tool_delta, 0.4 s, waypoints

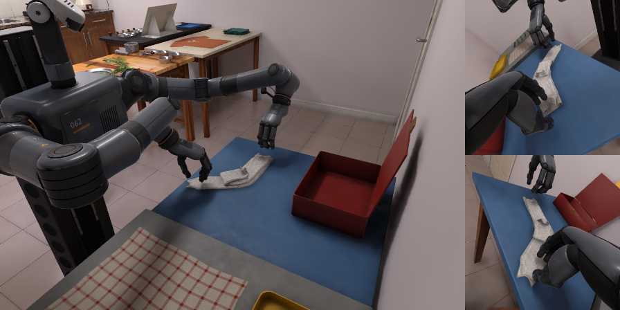R -127 543 771, 2 100 1, 100 -2 8, 25, tips 17 26 123, 25 67 125, 6 67 125, -14 67 121. L 117 530 944, -2 100 -6, 50 6 87, 36, tips 17 -21 123, 26 -73 125, 6 -73 125, -15 -73 121. Base. Camera 589, -1 53 85, 100 2 0

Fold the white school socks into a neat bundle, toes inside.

R503499528500500500499t500500500i500500500m500501500r500500500 L500500500500500500501t500500500i500500500m500500500r500500500 B500500500
